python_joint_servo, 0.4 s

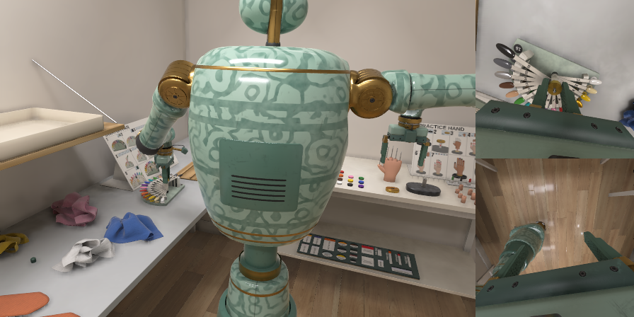R joints 13 95 -23 121 115 -91 57, 319 -439 292, 0 0 -100, 0 -100 0, 110. L joints 32 34 -12 57 68 -102 -61, 469 474 76, 0 0 -100, -99 -10 0, 25. Torso joints 447. Base. Camera -836 -64 654, 93 16 -32, 17 -98 2
right.servo_j([0.222, 1.663, -0.395, 2.115, 2.006, -1.592, 0.996])
right.gripper.move(0.110)
left.servo_j([0.555, 0.597, -0.214, 0.996, 1.185, -1.788, -1.069])
left.gripper.move(0.025)
torso.move(0.447)
base.move(0.000, 0.000, 0.000)

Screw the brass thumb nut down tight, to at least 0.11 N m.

right.servo_j([0.222, 1.661, -0.393, 2.114, 2.006, -1.594, 0.997])
left.servo_j([0.559, 0.610, -0.244, 0.994, 1.203, -1.774, -1.292])
left.gripper.move(0.021)
